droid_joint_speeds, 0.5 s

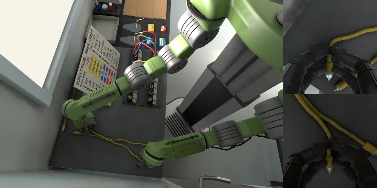R joints 5 27 42 20 37 -107 34, 633 -232 821, 1 6 -100, 100 -10 1, 0, tips 19 -4 146, 18 6 148, -18 10 146, -18 -12 146. L joints -18 -33 86 43 36 -113 149, 449 84 822, 5 1 -100, 6 -100 0, 0, tips 19 4 147, 18 -7 147, -18 -12 145, -18 11 145. Torso joints 710. Base. Camera 521 81 1776, -23 -31 -92, -85 53 3

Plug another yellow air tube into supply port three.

[0.00, -0.04, 0.14, -0.01, 0.07, -0.14, 0.07, 1.00, 0.000, 0.000, 0.000, 0.000, 0.000, 0.000, 0.000, 0.000, 0.000, 0.000, 0.000, 0.000, 0.00, 0.00, 0.02, 0.12, 0.12, -0.21, 0.11, 1.00, 0.000, 0.000, 0.000, 0.000, 0.000, 0.000, 0.000, 0.000, 0.000, 0.000, 0.000, 0.000, 0.000, 0.000, 0.000, 0.000]
